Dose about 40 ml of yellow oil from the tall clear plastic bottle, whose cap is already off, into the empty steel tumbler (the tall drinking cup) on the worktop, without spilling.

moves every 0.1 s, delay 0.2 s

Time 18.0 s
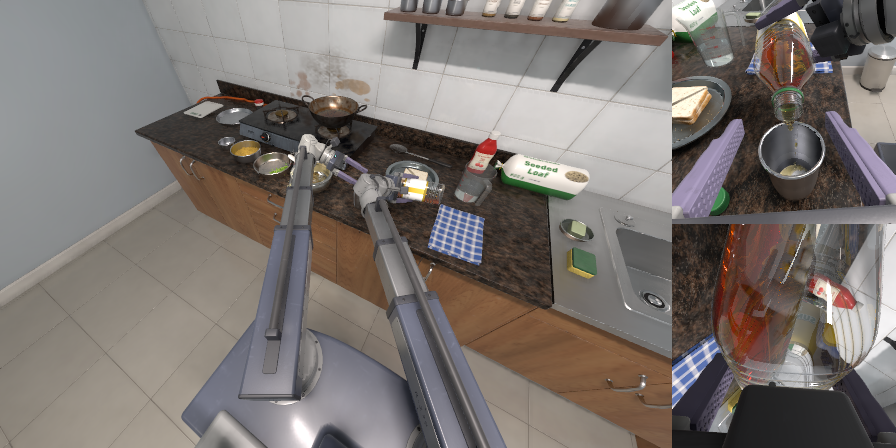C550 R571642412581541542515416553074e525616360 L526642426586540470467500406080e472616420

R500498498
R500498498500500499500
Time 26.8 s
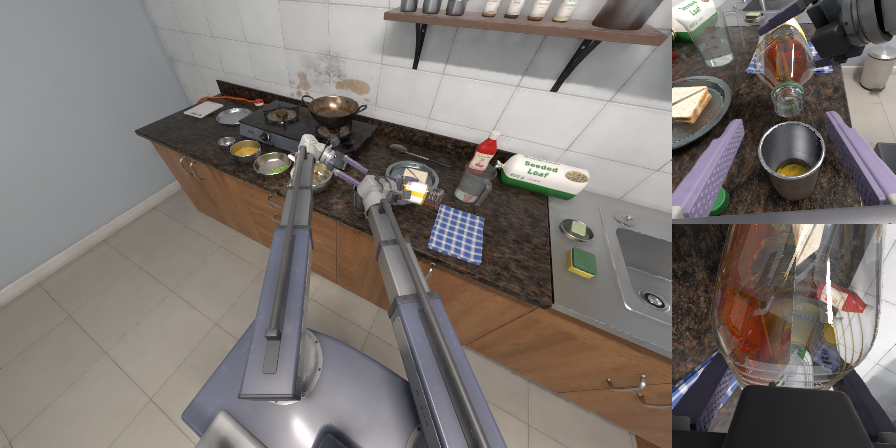C550 R572646412576546545523415548074e528616359 L526642426586540470467500406080e472616420

hold
hold
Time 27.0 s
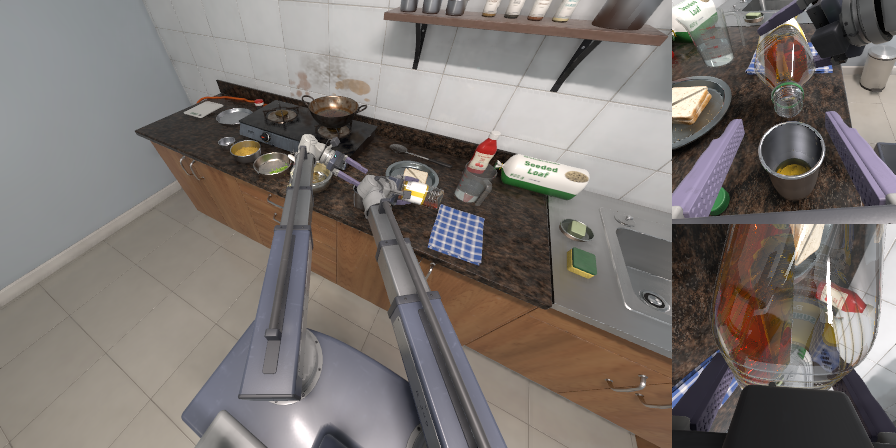C550 R572646412576546545523415548074e528616359 L526642426586540470467500406080e472616420

hold
hold
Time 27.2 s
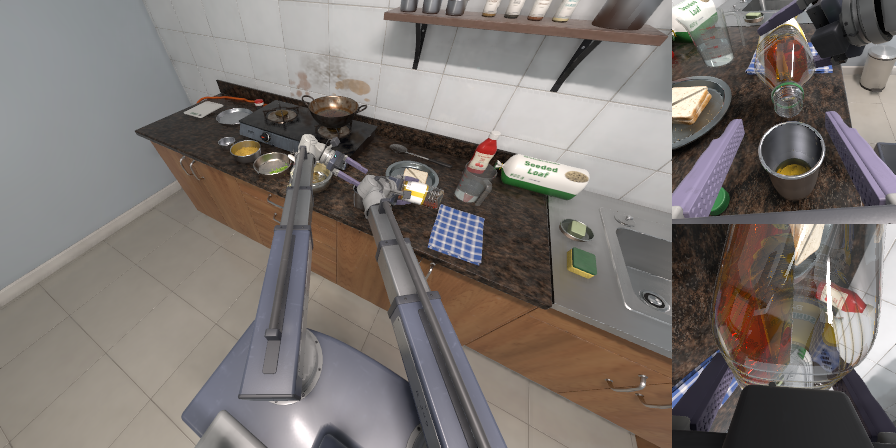C550 R572646412576546545523415548074e528616359 L526642426586540470467500406080e472616420

hold
hold
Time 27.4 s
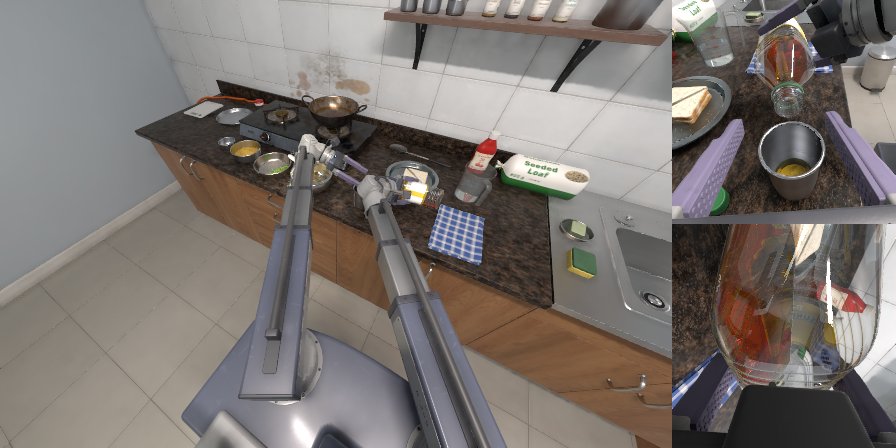C550 R572646412576546545523415548074e528616359 L526642426586540470467500406080e472616420

hold
hold
